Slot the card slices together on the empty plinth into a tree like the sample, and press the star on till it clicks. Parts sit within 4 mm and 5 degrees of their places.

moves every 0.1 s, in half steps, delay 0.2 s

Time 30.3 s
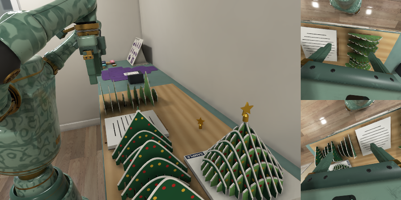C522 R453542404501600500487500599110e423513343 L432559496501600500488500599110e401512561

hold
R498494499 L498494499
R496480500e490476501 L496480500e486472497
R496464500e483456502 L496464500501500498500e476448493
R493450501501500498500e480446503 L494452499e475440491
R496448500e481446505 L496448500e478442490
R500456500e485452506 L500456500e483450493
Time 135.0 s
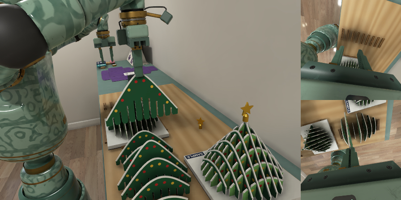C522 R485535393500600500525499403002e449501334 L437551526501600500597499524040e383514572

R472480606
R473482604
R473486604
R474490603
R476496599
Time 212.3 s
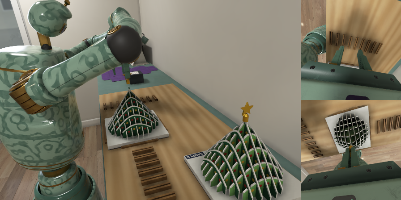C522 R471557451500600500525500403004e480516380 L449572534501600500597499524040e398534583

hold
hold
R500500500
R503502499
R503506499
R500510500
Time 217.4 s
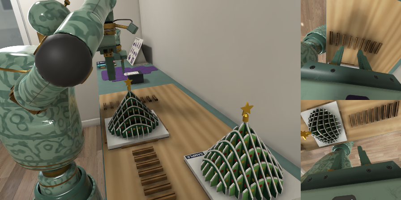C522 R464543405500600500525500403040e459515338 L449572534501600500597499524040e398534583

done
